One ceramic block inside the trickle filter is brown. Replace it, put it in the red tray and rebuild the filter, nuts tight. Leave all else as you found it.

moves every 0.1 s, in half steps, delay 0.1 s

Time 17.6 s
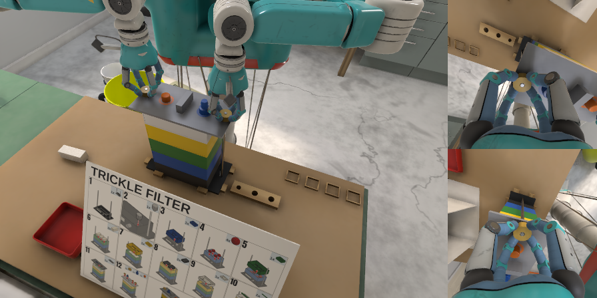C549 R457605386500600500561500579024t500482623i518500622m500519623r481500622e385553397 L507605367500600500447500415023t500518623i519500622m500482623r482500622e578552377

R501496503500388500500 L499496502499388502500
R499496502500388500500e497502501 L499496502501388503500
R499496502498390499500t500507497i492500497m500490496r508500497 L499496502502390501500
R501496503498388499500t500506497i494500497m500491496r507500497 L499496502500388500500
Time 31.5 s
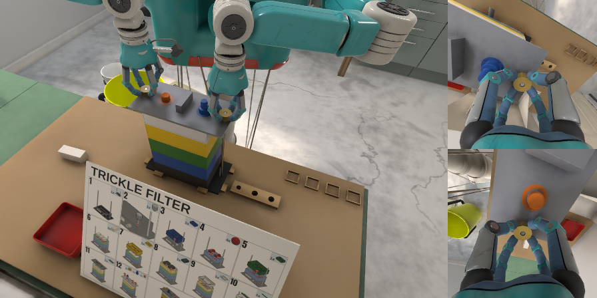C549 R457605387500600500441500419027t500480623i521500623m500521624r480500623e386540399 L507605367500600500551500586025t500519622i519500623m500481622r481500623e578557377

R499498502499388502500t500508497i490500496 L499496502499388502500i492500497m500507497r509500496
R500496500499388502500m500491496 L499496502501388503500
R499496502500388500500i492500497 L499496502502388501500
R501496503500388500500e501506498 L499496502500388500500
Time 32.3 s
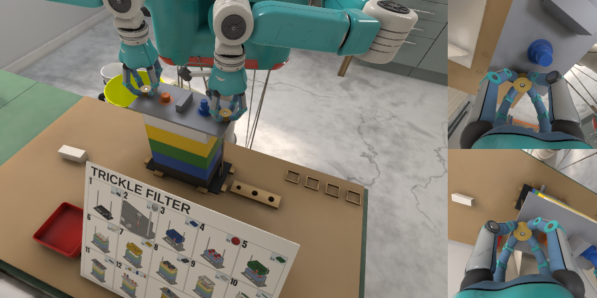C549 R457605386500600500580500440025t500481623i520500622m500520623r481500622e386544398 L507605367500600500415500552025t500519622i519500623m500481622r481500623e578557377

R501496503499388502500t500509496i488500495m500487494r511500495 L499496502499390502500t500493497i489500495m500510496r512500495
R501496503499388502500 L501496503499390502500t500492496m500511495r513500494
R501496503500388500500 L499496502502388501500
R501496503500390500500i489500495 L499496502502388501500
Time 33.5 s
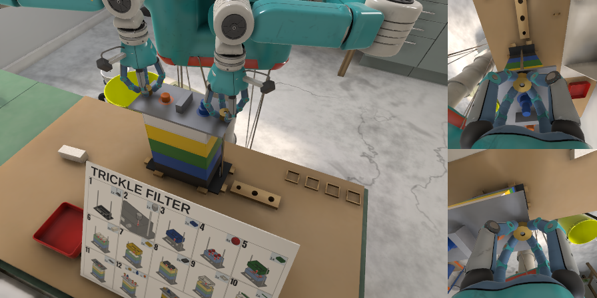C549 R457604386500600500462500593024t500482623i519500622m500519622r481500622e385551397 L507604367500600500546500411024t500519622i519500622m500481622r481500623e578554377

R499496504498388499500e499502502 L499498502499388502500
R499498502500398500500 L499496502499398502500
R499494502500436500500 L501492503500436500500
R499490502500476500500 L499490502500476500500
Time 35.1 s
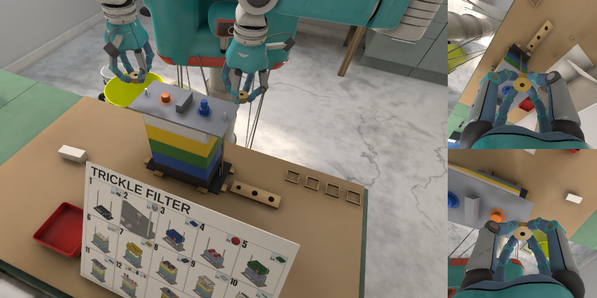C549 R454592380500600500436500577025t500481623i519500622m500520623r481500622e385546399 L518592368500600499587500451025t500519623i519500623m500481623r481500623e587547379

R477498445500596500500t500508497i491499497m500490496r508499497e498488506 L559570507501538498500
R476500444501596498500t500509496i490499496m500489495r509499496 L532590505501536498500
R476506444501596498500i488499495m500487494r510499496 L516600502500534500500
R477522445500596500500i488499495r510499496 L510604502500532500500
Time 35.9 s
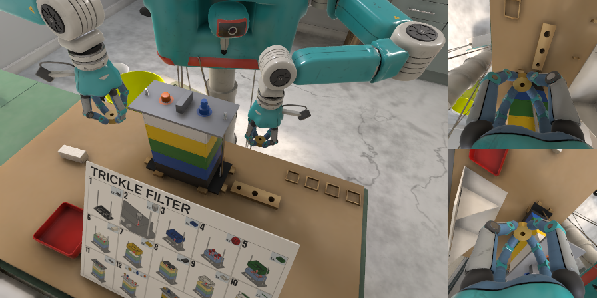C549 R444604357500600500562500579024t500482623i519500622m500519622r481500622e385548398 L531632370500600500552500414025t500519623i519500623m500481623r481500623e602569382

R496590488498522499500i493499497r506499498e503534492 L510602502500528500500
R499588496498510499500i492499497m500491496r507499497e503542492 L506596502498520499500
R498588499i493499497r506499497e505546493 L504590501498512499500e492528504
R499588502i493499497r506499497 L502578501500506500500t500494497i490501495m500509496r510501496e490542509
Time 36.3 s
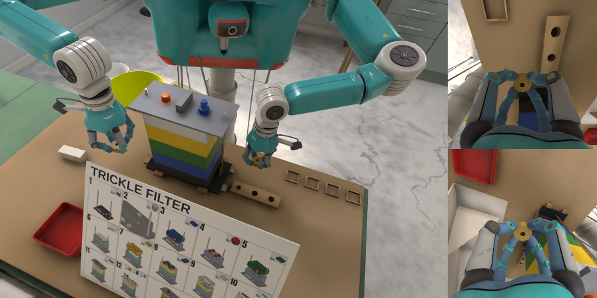C549 R443627354500600500573500568025t500482623i520500622m500520623r481500622e385560396 L533657370500600500535500406025t500519623i519500623m500481623r481500623e601582384

R499588502i492499497r506499498 L500564500t500493496i488501494m500511495r512501495
R502588501499500502500 L499548504t500494497i490501495m500509496r510501496
R500588500 L499528502t500495498i493501497m500507497r508501497
R499588502 L500512500i493501497r508501497
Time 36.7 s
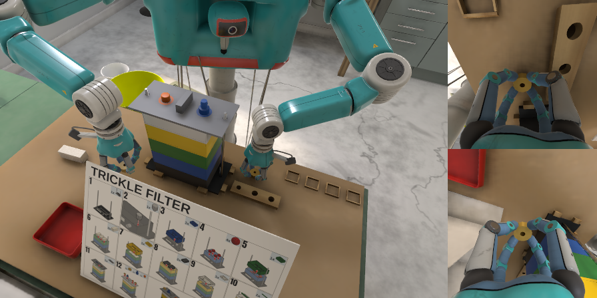C549 R443646354500600500573500568025t500482623i520500622m500520622r481500622e388570395 L533668370500600500534500406025t500519622i519500622m500481622r481500623e599590386

R499586502i492499497r506499498 Li492501497r508501497
R500578500i492499497r506499498 L501498503i492501497r508501497
R499570502i492499497r506499497
R499552502i492499497r506499497
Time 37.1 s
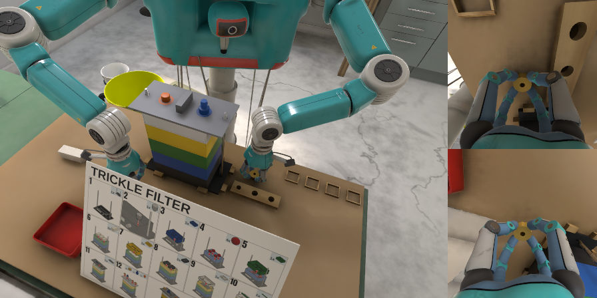C549 R443664354500600500573500569025t500482623i520500622m500520622r481500623e391581394 L533669370500600500534500406025t500519622i519500622m500481622r481500623e599590386

R499532502i492499497r506499497
R500512500i492499497r506499498
Ri492499497r506499498
Ri492499497r507499498
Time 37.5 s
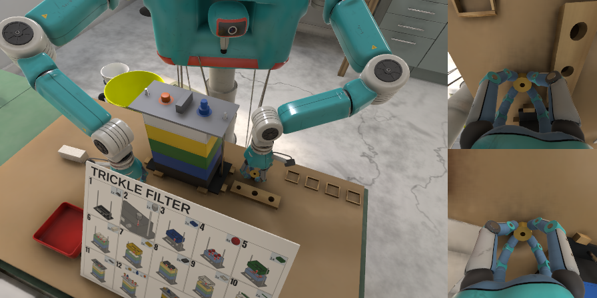C549 R443669354500600500573500569025t500482623i520500622m500520622r481500622e392583394 L533669370500600500534500406025t500519622i519500622m500481622r481500623e599590386

Ri492499497r506499498
Ri492499497r506499498
Ri492499497r506499498
Ri492499497r506499498
R500500500i492499497r506499498 Li492501497r508501497
Ri492499497r506499497 Li492501497r508501497
R501500503i492499497r507499497 Li492501497r508501497
Rt500508497i490499496m500489496r508499497 Li492501497r508501497
Rt500509496i489499495m500488495r509499496 Li492501497r508501497
Rt500505498i494499498m500494498r505499498 Lt500497499i496501499m500503499r504501499
Rt500499500i500500501m500501500r500500501 Lt500501500i499500500m500501500r501500500
Rt500498500i502500500m500502500r498500500 Lt500502500i501500500m500499500r499500500
Rt500497500i503500500m500503500r497500500 Lt500503500i503500500m500497500r497500500
Rt500497500i504500500m500504500r496500500 Lt500503500i504500500m500496500r496500500
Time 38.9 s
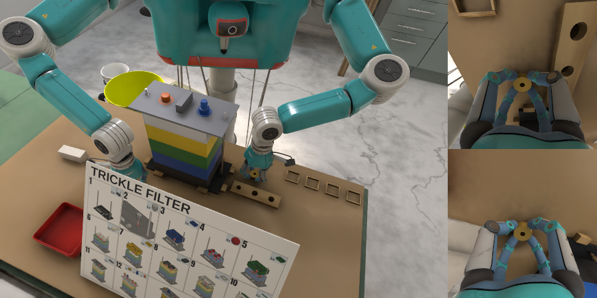C549 R443669354500600500573500568027t500480623i521500623m500521623r480500623e392583394 L533669370500600500534500406027t500521623i520500623m500480623r480500623e599590386

Rt500492500i508500500m500508500r492500500 Lt500508500i508500500m500492500r491500500
Rt500492500r492500500 Li508500500m500492500
Ri506500500
Rt500497500m500503500 Lt500503500
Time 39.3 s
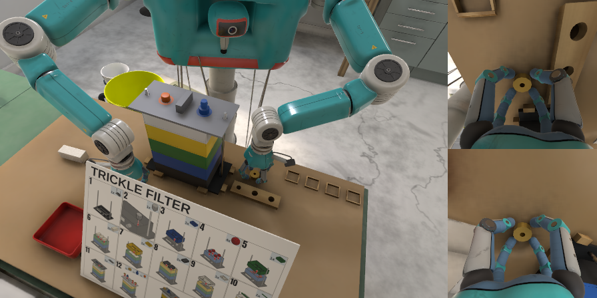C549 R443669354500600500573500569041t500473623i527500623m500527623r474500623e392584394 L533669370500600500534500406041t500527623i527500623m500474623r473500623e599590386

hold
R499488502 L499488502
R499474502r499500500 L499474502
R500452500500502500500 L502450501498502499500
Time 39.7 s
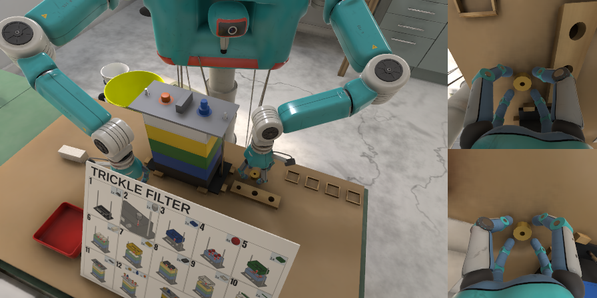C549 R443667354500600500573500569046t500470623i530500623m500530623r470500623e391582394 L533667370500600500534500406047t500530623i530500623m500470623r471500623e600589386

R501430503500504500500e485458499 L504426501500504500500
R503410503500512500500e483446500 L516410502500510500500
R506400506501526498500e482446504 L533406503500520500500
R510392508501540498500 L548402503500528500500
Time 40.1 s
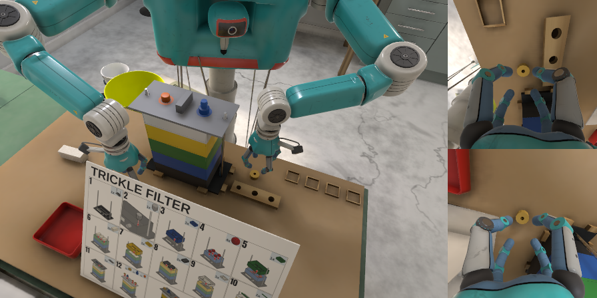C549 R444652354500600500577500563046t500470623i530500623m500530623r470500623e389575394 L535652370500600500529500404047t500530623i530500623m500470623r471500623e603582385

R511392510500548500500 L556404503500534500500
R512394509500552500500 L559408502500536500500
R512394509502554501500 L559408502500536500500
R513392511503556499500 L559406502501536498500
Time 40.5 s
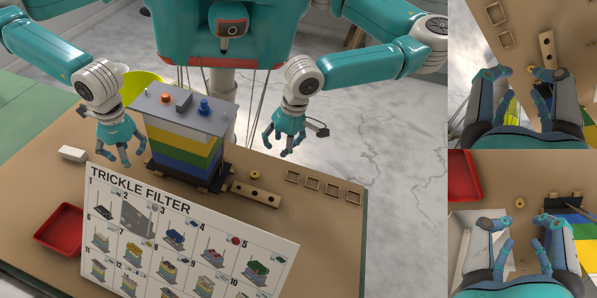C549 R446630356500600499595500531046t500470623i530500623m500530623r470500623e386564395 L547632370499600500504500400047t500530623i530500623m500470623r471500623e615568388

R515394512501556498500e504444501 L559408502501536498500
R520396516500558500500 L561408503501536498500
R530400522502564501500 L561408503500536500500
R544410527503572499500 L558412504500534500500
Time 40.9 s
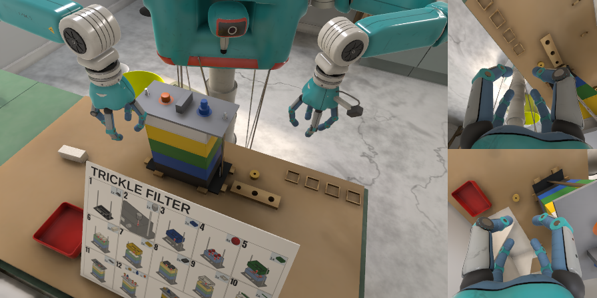C549 R451605359500600500598500481046t500470623i530500623m500530623r470500623e388550395 L562609370499600500474500403047t500530623i530500623m500470623r471500623e629552399

R559422536501578498500 L554414503501534498500e529452543
R573442546501578498500 L546428502501528498500
R583464552502576501500 L533448502500520500500
R585486552502572501500e561470473 L519470501500512500500
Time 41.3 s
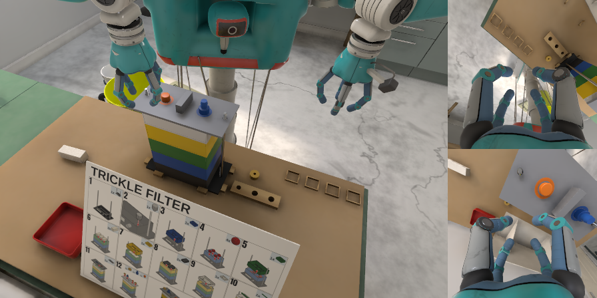C549 R463593366500600499577499436046t500470623i530500623m500530623r470500623e394543392 L571595370500600500456500410047t500530623i530500623m500470623r471500623e634545406

R582502549501562498500 L508486501
R568508542501548498500
R549510530501534498500
R528506517501518498500
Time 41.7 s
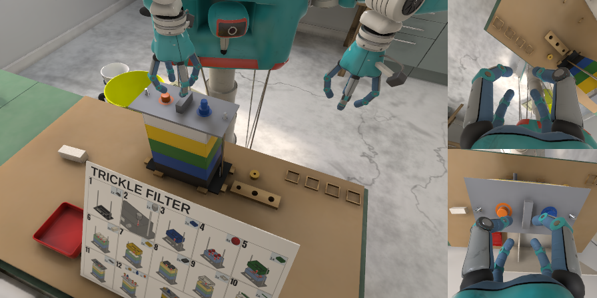C549 R480593376500600500545500411046t500470623i530500623m500530623r470500623e407538387 L573593370500600500453500412047t500530623i530500623m500470623r471500623e635544408

R510500508500508500500
R501498503500502500500
hold
hold
hold
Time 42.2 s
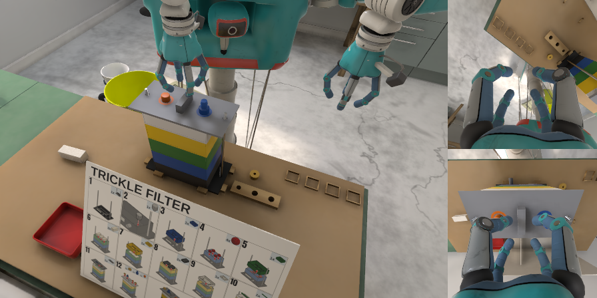C549 R482594377500600500540500408046t500470623i530500623m500530623r470500623e410538386 L573593370500600500453500412047t500530623i530500623m500470623r471500623e635544408

R498512499
R494528498500498500500
R496538499
R498540499
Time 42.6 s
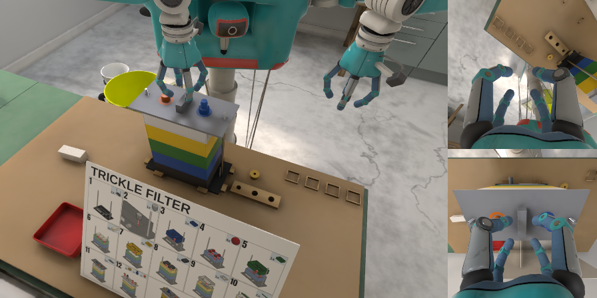C549 R481599376500600500540500408046t500470623i530500623m500530623r470500623e409541385 L573593370500600500453500412047t500530623i530500623m500470623r471500623e635544408

R501532503
R501522503
R499510502
hold
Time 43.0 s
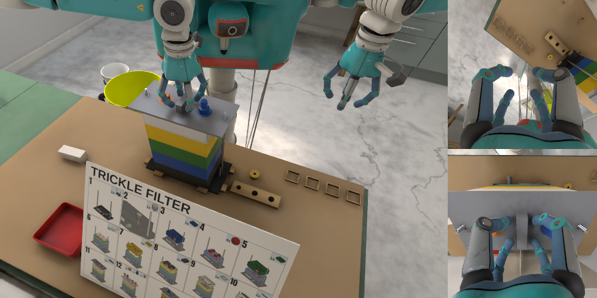C549 R481605376500600500541500409046t500470623i530500623m500530623r470500623e409545384 L573593370500600500453500412047t500530623i530500623m500470623r471500623e635544408

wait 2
Rt500505500i495500500m500496500r504500500
hold
Rt500505500r504500500
Rt500505500i495500500m500496500r504500500
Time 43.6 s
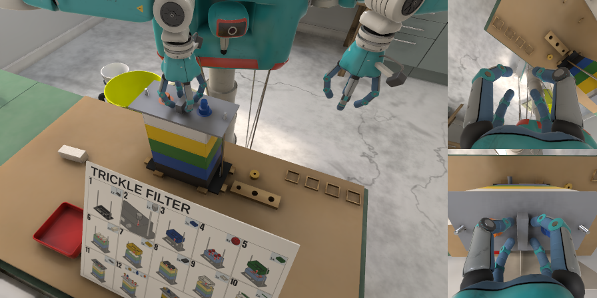C549 R481605376500600500541500409038t500475623i526500623m500527623r473500623e409545384 L573593370500600500453500412047t500530623i530500623m500470623r471500623e635544408

Rt500505500i495500500m500496500r504500500
Rt500505500i495500500m500496500r504500500
Rt500505500i495500500m500496500r504500500
Rt500505500i495500500m500496500r504500500
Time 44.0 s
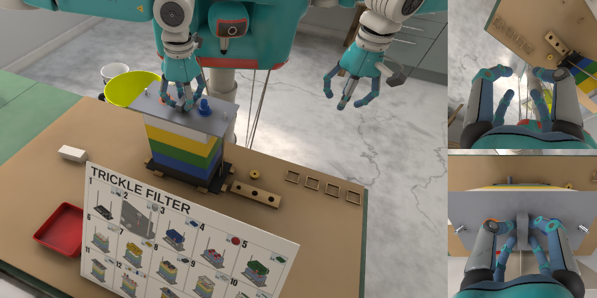C549 R481605376500600500541500409029t500481623i521500623m500522623r477500623e409545384 L573593370500600500453500412047t500530623i530500623m500470623r471500623e635544408

Ri495500500m500496500r504500500
Rt500500499i500500499m500496500r504500500
Ri500500499m500496500r504500500
Rm500501500r505500500
Rt500506498i492500498m500495498r505500498
Rt500513495i483500493m500486493r513500493
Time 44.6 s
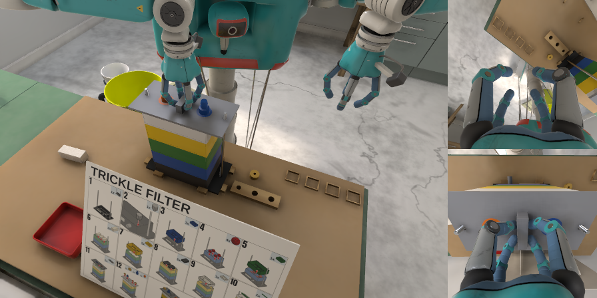C549 R481605376500600500541500409025t500482623i520500623m500520623r482500623e409545384 L573593370500600500453500412047t500530623i530500623m500470623r471500623e635544408

Rt500518491i475500487m500477487r521500487
Ri476500486m500477487r522500487
R501488503
R501472503
R497450501500498500500
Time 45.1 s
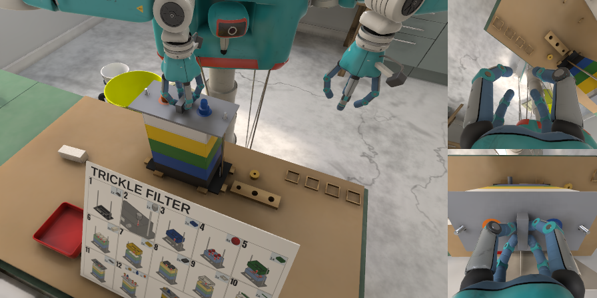C549 R481605376500600500541500409020t500484622i517500623m500517622r484500622e409544384 L573593370500600500453500412047t500530623i530500623m500470623r471500623e635544408

R493426502500496500500
R470424506500478500500
R435446510498448499500e438480535
R406472513497426501500e415498546
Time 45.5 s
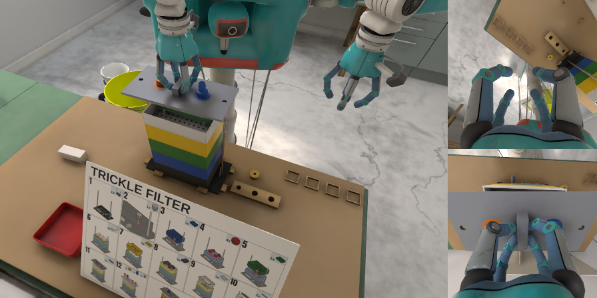C549 R477591377500600500552500414020t500484622i517500623m500517622r484500622e402538389 L573593370500600500453500412047t500530623i530500623m500470623r471500623e635544408

R395488515499416502500e409514552
R393494514499414502500e407518562
R393496514499412502500e410516572
R393500514499412502500e418514579
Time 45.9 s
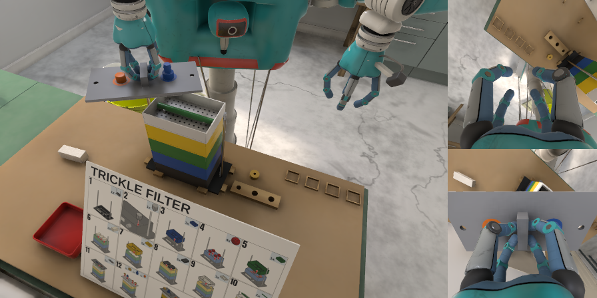C549 R454588379500600500592500460020t500484622i517500623m500517622r484500622e383541403 L573593370500600500453500412047t500530623i530500623m500470623r471500623e635544408

R393506512499414502500e424514585
R402520511499420502500e438512584
R417540510499432502500
R440562508499448502500
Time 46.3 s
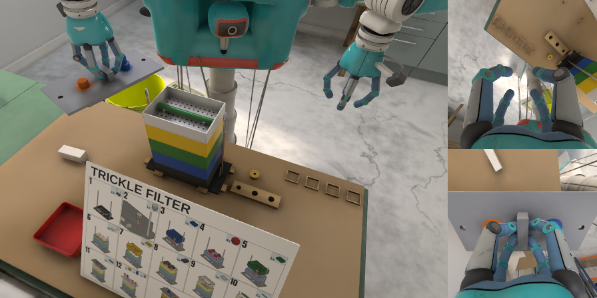C549 R432592382500600500598500520020t500484622i517500623m500517622r484500622e369544420 L573593370500600500453500412047t500530623i530500623m500470623r471500623e635544408

R464576504500468500500
R482582502500484500500
R493584502
R499584502
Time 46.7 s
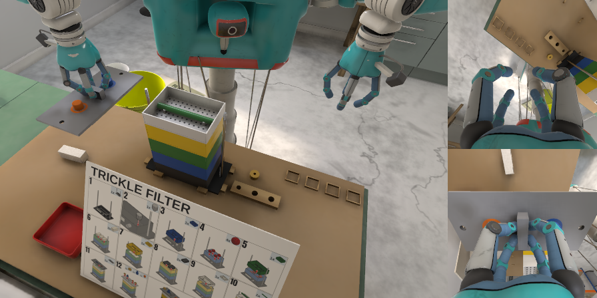C549 R425610383500600500592500540020t500484622i517500623m500517622r484500622e366550424 L573593370500600500453500412047t500530623i530500623m500470623r471500623e635544408

R502586501
R500584500
R500584500
R500584500
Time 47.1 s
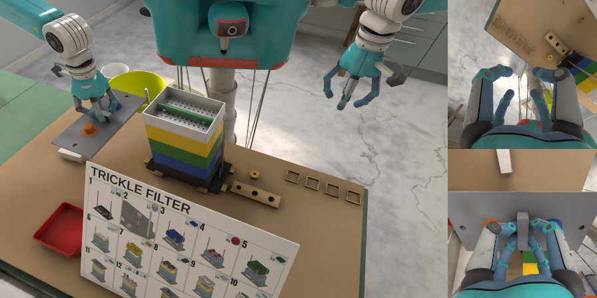C549 R425629383500600500592500540020t500484622i517500623m500517622r484500622e366560421 L573593370500600500453500412047t500530623i530500623m500470623r471500623e635544408

R500584500
R499582502e509546488
R499584502e512542485
R500578500e513546488
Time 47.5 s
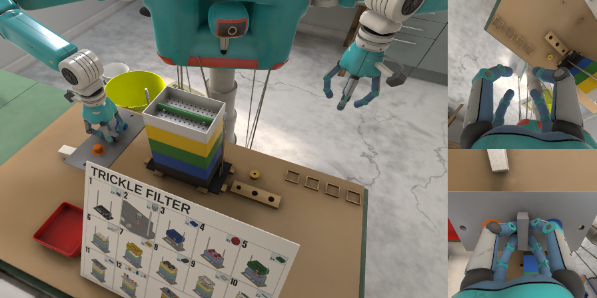C549 R425646383500600500592499540020t500484622i517500623m500517622r484500622e367568419 L573593370500600500453500412047t500530623i530500623m500470623r471500623e635544408

R500570500e512544491
R501554503
R501536503499502502500m501478488
R499520502m501478488
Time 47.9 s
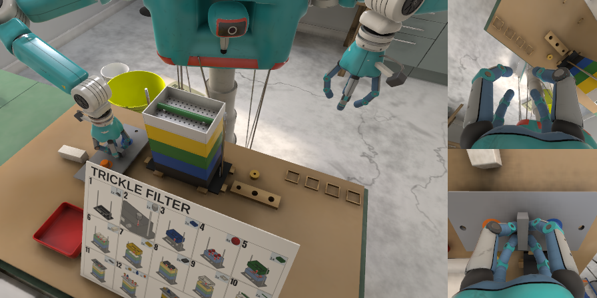C549 R425663383500600500592500540020t500484622i517500623m500517622r484500622e370578417 L573593370500600500453500412047t500530623i530500623m500470623r471500623e635544408

R499506502500500500500m501478488
Rt500515492m501479488
Rm501479488
Rm501479488
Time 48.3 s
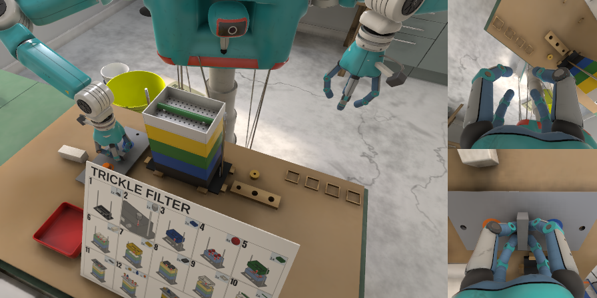C549 R425665383500600500592500540020t500484623i517500622m500517622r484500622e370579416 L573593370500600500453500412047t500530623i530500623m500470623r471500623e635544408

R499500502t500508497i488500495m501489495r511500495
Rt500501500i499500500m500499500r501500500
Rt500499500i501500500m500501500r499500500
Rt500497500i502500500m500502500r497500500
Rt500496499i503500499m500503499r497500499
Rt500491500i508500500m500508500r492500500
Rt500490500i510500500m500511500r489500500
Rt500493501i507500501m500507501r492500501
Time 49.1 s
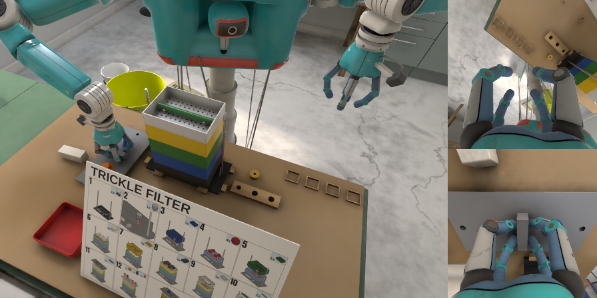C549 R425665383500600500592500540034t500476623i523500623m500523622r477500622e370579417 L573593370500600500453500412047t500530623i530500623m500470623r471500623e635544408

Rt500497500m500503501r496500501
hold
R500488500 L489498502
R500474500 L469498504
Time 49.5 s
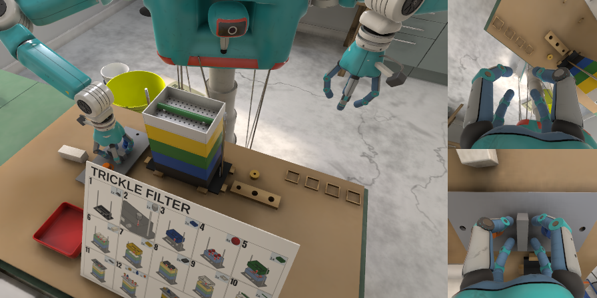C549 R425665383500600500592500540044t500471623i529500623m500529623r471500623e370578417 L573593370500600500453500412047t500530623i530500623m500470623r471500623e634544407

R499454502 L443500505
R499432502 L417500506
R497412501500514500500 L401500509
R493400502500534500500 L392500510
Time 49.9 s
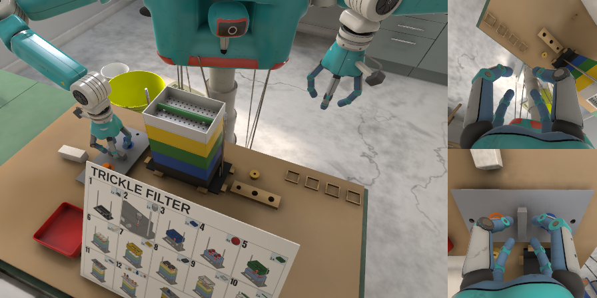C549 R425656383500600500592500540044t500471623i529500623m500528623r471500623e368573418 L561593371500600500453500412047t500530623i530500623m500470623r471500623e628544400

R487394502500554500500 L390502511
R482394502501572498500 L390502509
R480396503501582498500 L390500509
R480396503501584498500 L392500510e399490463
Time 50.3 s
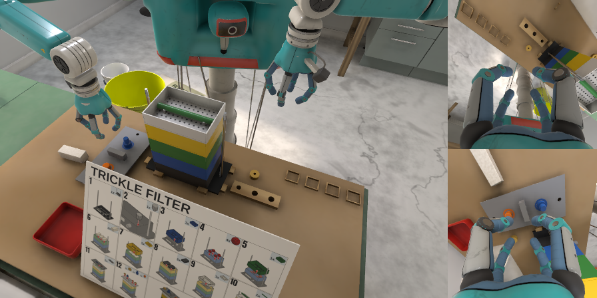C549 R423634383500600500600500502044t500471623i529500623m500528623r471500623e365561423 L538594372500600500453500412047t500530623i530500623m500470623r471500623e608545386

R480394503501586498500 L390500511
R480394503501586498500 L392500510
R482398504502584501500 L392502510
R482404502502578501500 L390500509
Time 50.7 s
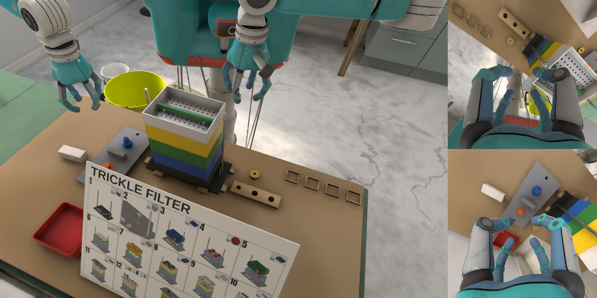C549 R418609383500600499576499435044t500471623i529500623m500528623r471500623e363547431 L511595374501600500453500412047t500530623i530500623m500470623r471500623e580543379

R485420501501566498500 L392500510
R489442502501548498500 L398502510
R493466502500528500500 L416500508499500502500
R497484501 L440500506
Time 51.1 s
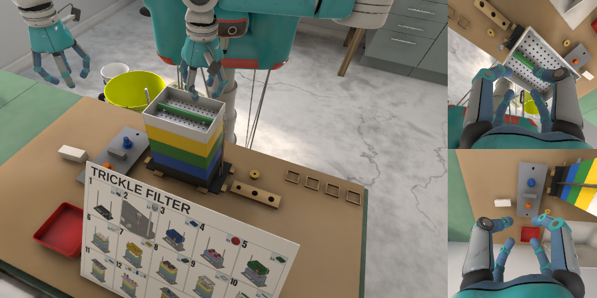C549 R415595383500600500544500410044t500471623i529500623m500528623r471500623e363543434 L491596376501600500453500412047t500530623i530500623m500470623r471500623e563543380

L466498505
L487498502
hold
hold
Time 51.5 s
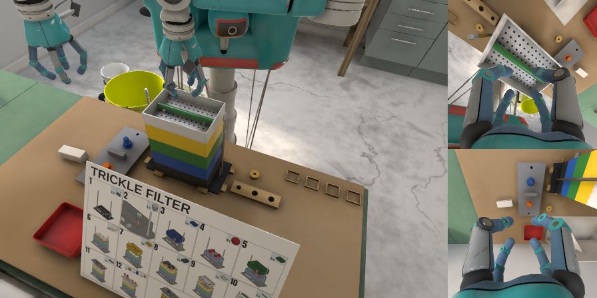C549 R414593383500600500540500408044t500471623i529500623m500528623r471500623e363543434 L482596377500600500453500412047t500530623i530500623m500470623r471500623e554543381

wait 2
Lt500500501i501500500m500499501r499500500
Lt500506502i510500503m500493502r490500502
Lt500520504i531500503m500480504r471500503
Lt500530503i547500497m500467502r447500493
Lt500533498i549500488m500465498r449500488
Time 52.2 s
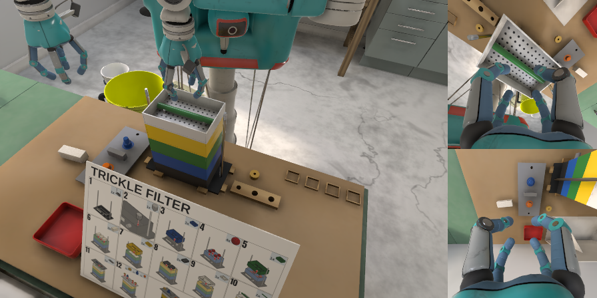C549 R414593383500600500540500408044t500471623i529500623m500528623r471500623e363543434 L482596376500600499453499412071t500543626i548500627m500459626r453500627e554543381

Lm500475496
Lt500513497
Li511500492r493500495
Li509500493
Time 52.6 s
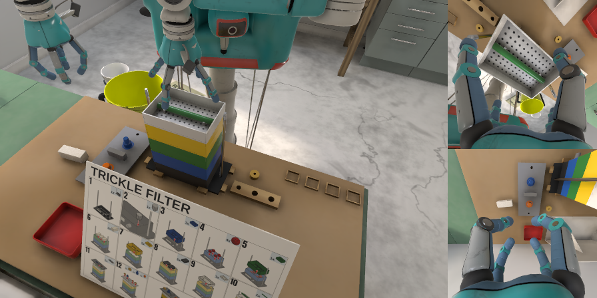C549 R414593383500600500540500408044t500471623i529500623m500528623r471500623e363543434 L482596376500600500453499412126t500571624i588500615m500429623r411500614e554543381

Lr496500497
L499500502m500499500r496500497
L501512504
L501528504i501500499r497500497
